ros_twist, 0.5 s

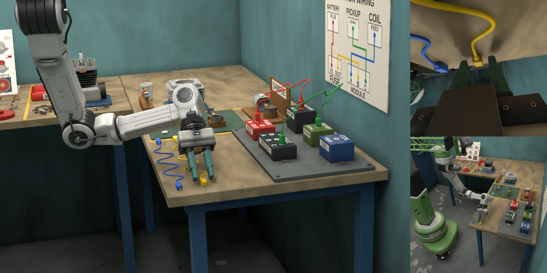R 667 -197 25, -9 -66 -74, 99 -13 -1, 32. Base. Camera 144 -1731 631, 32 90 -30, 94 -35 -5

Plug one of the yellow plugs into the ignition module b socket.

twist: {linear: {x: 0.000, y: -0.002, z: -0.006}, angular: {x: 0.00, y: 0.00, z: -0.02}}
gripper: {position: 0.000}
cmd_vel: {linear: {x: 0.000, y: 0.000}, angular: {z: 0.000}}
